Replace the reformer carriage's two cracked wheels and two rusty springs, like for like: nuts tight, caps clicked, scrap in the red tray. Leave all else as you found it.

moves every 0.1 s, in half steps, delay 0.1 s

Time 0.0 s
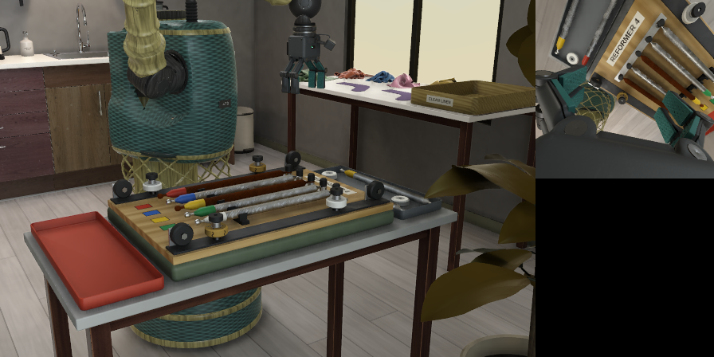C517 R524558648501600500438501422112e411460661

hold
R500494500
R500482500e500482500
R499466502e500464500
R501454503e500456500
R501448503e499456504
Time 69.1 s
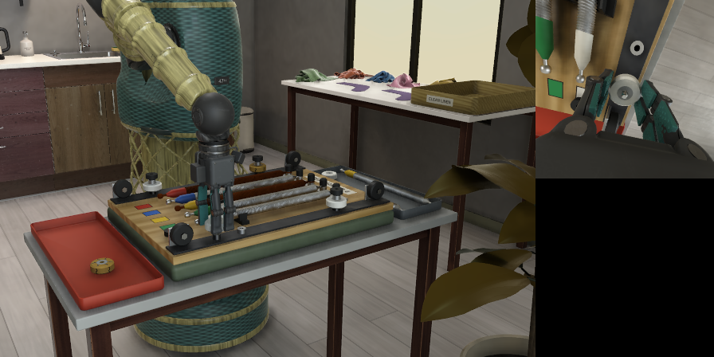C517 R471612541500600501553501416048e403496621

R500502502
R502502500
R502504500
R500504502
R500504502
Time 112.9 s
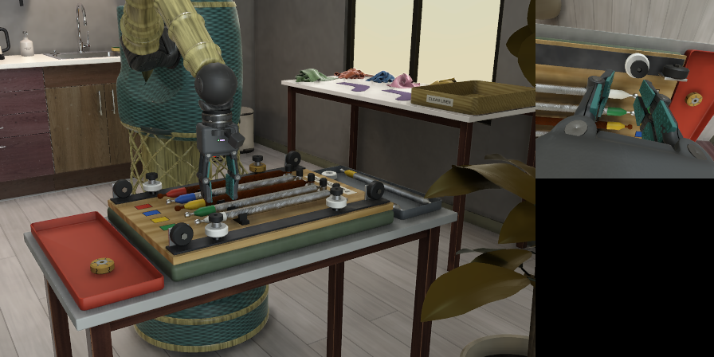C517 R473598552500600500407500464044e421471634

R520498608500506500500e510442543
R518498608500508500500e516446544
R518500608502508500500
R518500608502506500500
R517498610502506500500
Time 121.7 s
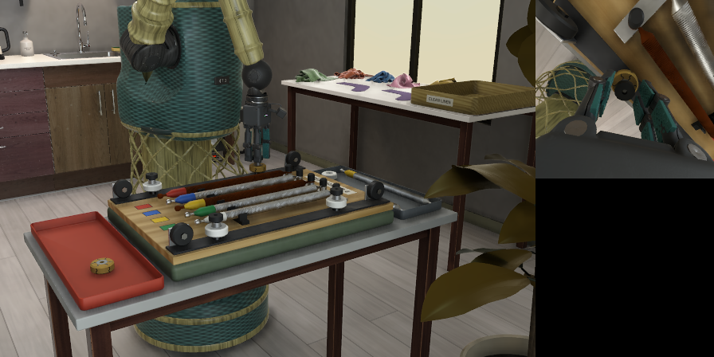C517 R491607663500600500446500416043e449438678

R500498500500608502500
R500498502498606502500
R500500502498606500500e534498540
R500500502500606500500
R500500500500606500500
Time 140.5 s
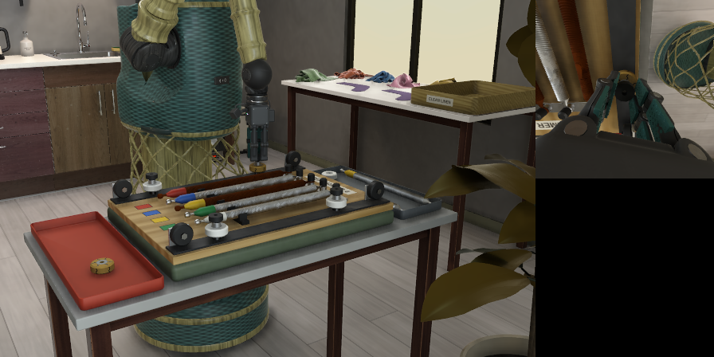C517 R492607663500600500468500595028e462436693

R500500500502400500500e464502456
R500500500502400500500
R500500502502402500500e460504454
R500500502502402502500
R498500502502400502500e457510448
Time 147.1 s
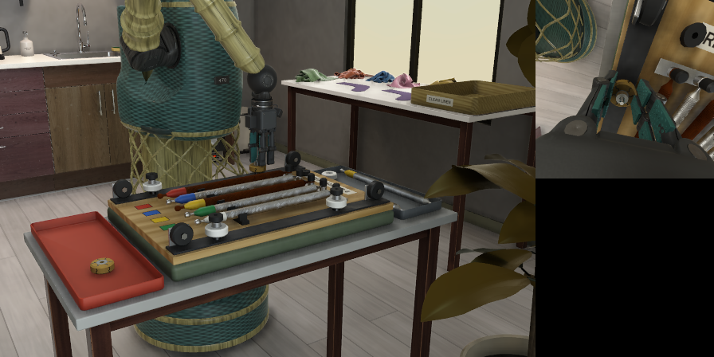C517 R495610665499600500554501416036e424458644

R500500502
hold
hold
hold
hold
R500482500
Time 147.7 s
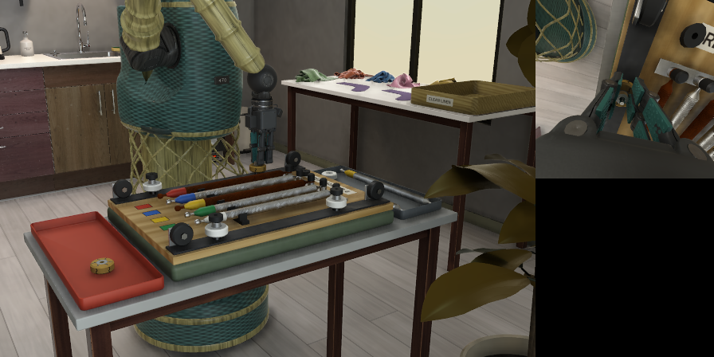C517 R495610665499600500554500416019e424457645

R500462500
R496452500
R490456495e455484504
R474474481e446494495
R455492471e441500490
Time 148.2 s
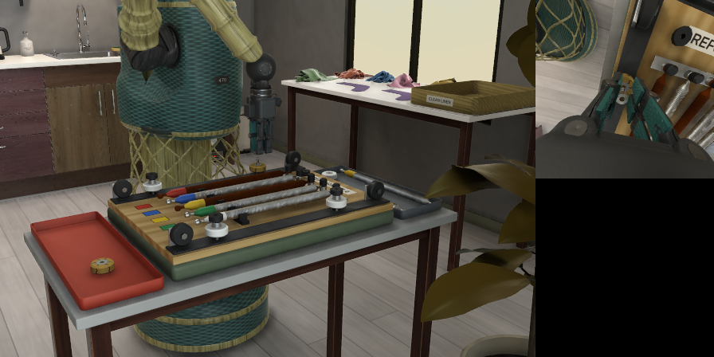C517 R494601665500600500554500416019e417453646

R439502464e433504487
R438506460e435506488
R449526467e463514486
R466550481e502520484
R485562490e532524483
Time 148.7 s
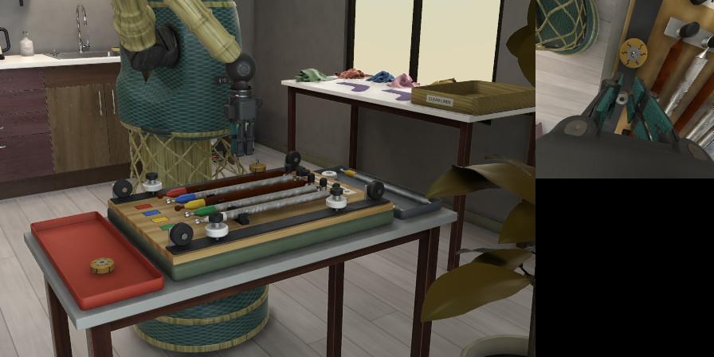C517 R479603656500600501553501416019e400455642

R498558498e544524484
R500546502
R500532502
R500516500
hold
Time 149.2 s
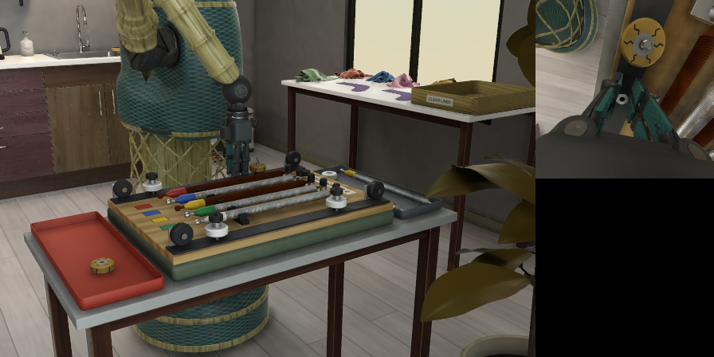C517 R477617654499600500554501416019e409461639

hold
R500498502500500500514
hold
hold
hold
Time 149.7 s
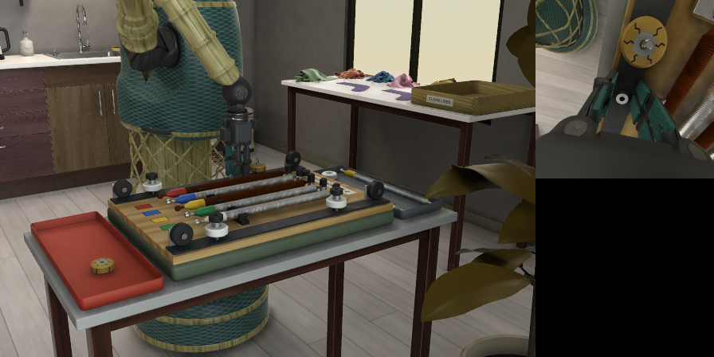C517 R477617654499600500554501416033e410461639

R500498500
R502482500
R502464500
R500446500e457478512
R502438502500500500531e450476515
R515446510e474478516
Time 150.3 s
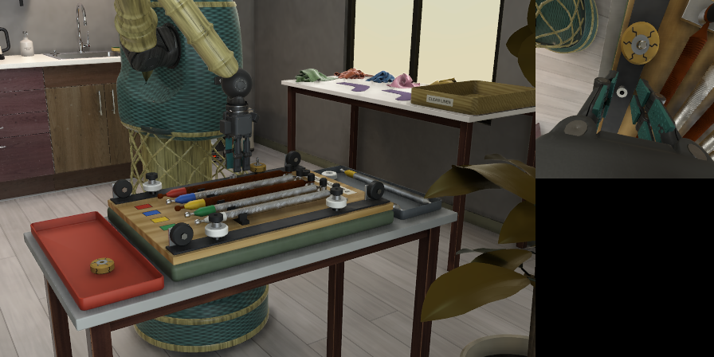C517 R477610654499600500554500416033e404458640

R530460519e507482515
R547480529e539488512
R555496535e559496510
R549514531e564504504
R538528524e560512500
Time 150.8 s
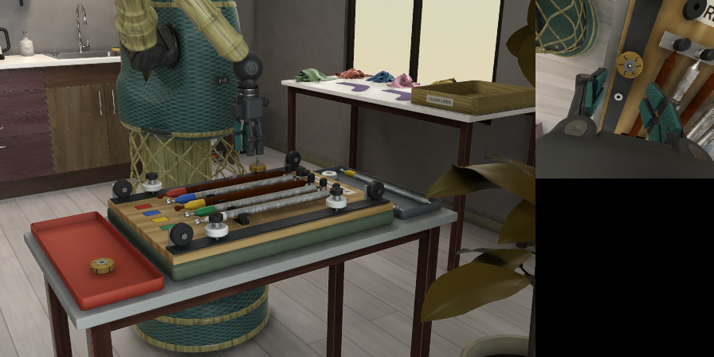C517 R486601660499600500554501416064e409454644

R521542514e553518495
R506550505e543522492
R500546500e533520493
R498534500e525516494
R500518500e512508497
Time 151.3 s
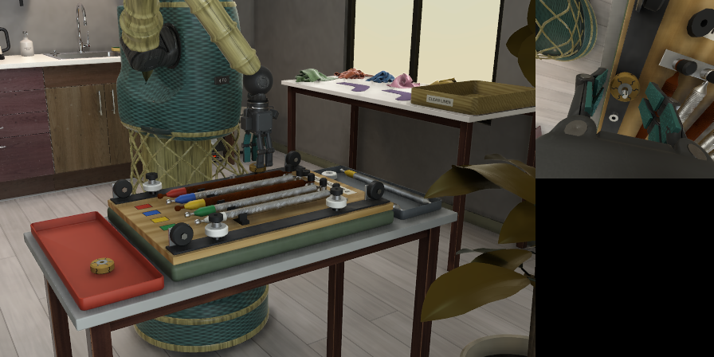C517 R492612663499600500553501415064e423458643

Re504502500
hold
R500498502500500500460
R500500502500500500460
R500500500500500500460
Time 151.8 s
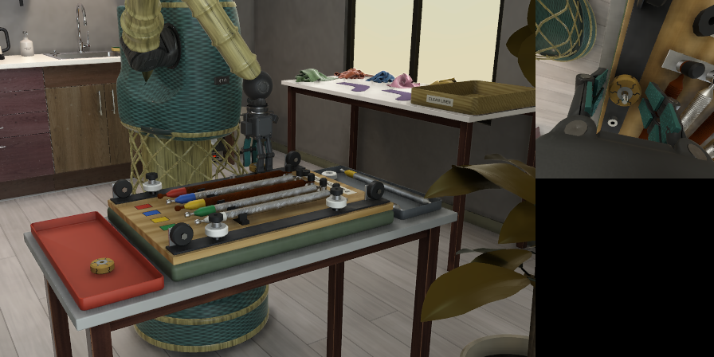C517 R492615663499600500554501416064e424460643

R500500500500500500460
R500500500500500500490
R500500500500500500490
R500500500500500500490
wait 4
R500480500
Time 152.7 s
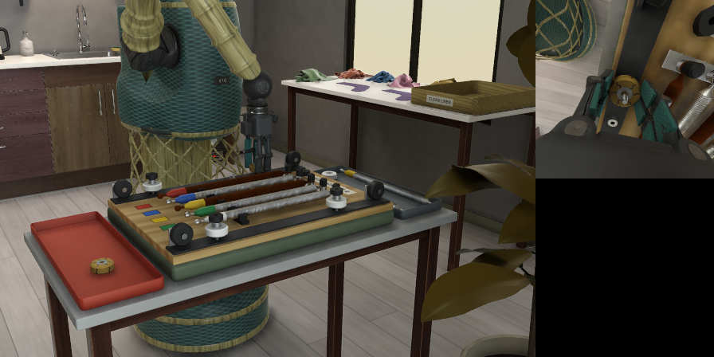C517 R492615663500600500554501416046e424460643

R500458500
R500442502e457474508
R500438500e453476507
R496438496e447476509
R487442489e439482506
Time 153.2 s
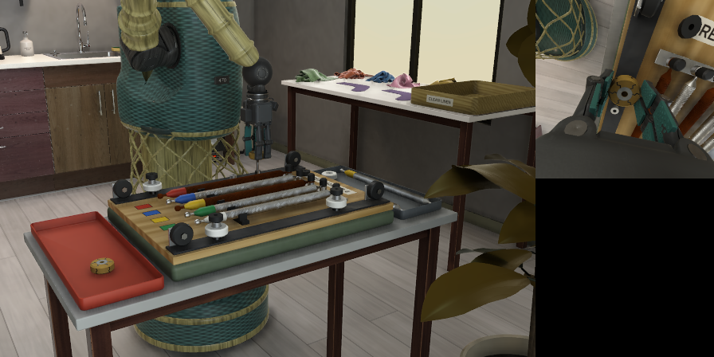C517 R492603663500600500554500416046e416454645

R470462473e434492498
R452484455e427504491
R436496439e415512486
R426498431e405516487
R421500428e400520490
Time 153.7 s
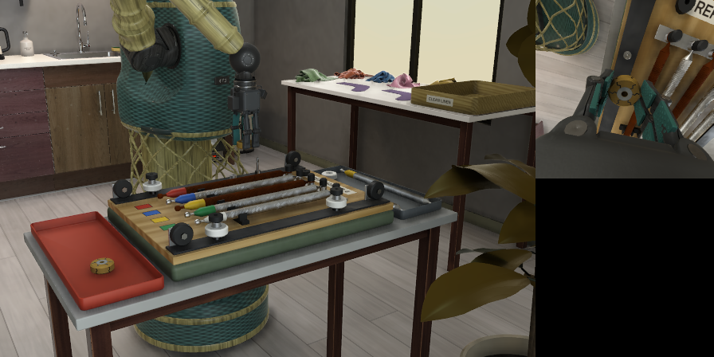C517 R481595654500600501554501416046e395453644

R421500426e402522494
R421498426e404522499
R421498426e405524503
R421500426e409528505
R421500426e415528508
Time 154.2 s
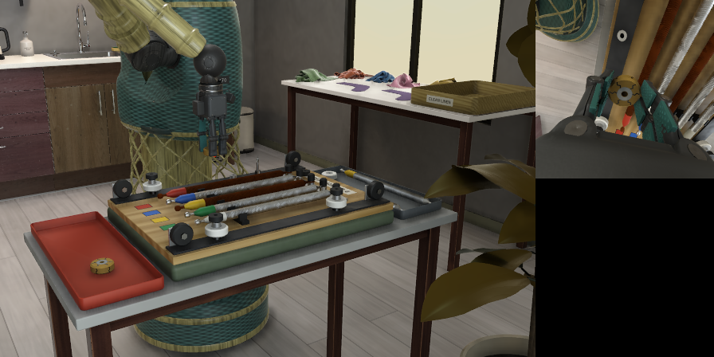C517 R459595633500600501554501416046e367460642

R421498424e416528512
R421498424e422530515
R421498426e426532515
R421498426e430530515
R421498424e438530514
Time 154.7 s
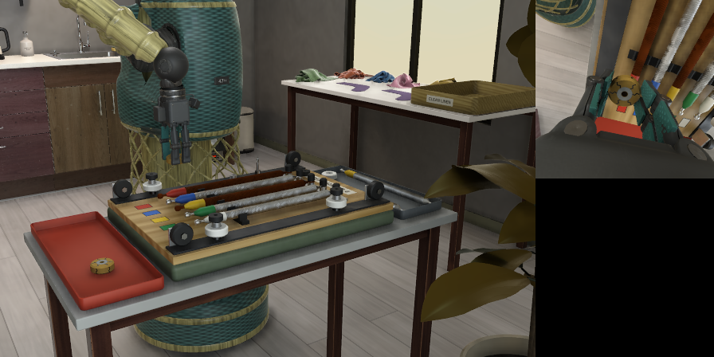C517 R437595613500600501554501416046e343470645

R421498424e444530515
R421500426e450530515
R421498424e454530514
R421496424e461528512
R421496424e465526511
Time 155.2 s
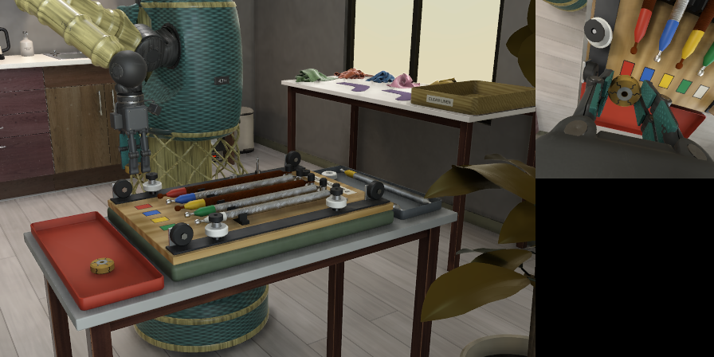C517 R415595592500600501554501416046e326480649

R421498426e471526507
R423500426e475526506
R430512433e484528498
R441530442e491532491
R461558462e500534484
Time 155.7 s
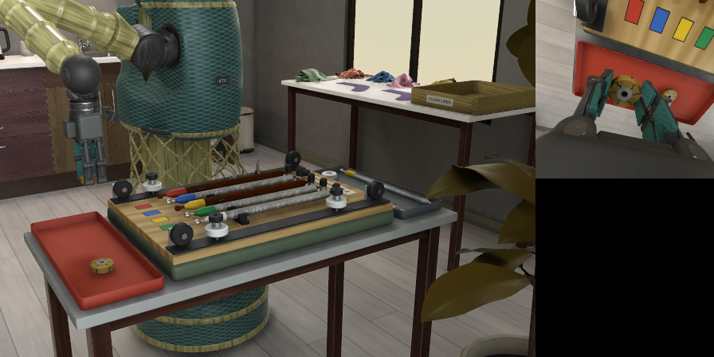C517 R394596572500600501554501416046e318489651

R482584482e508536477
R496596496e515538471
R500600500e517538472
R502584502e516534475
R504566502
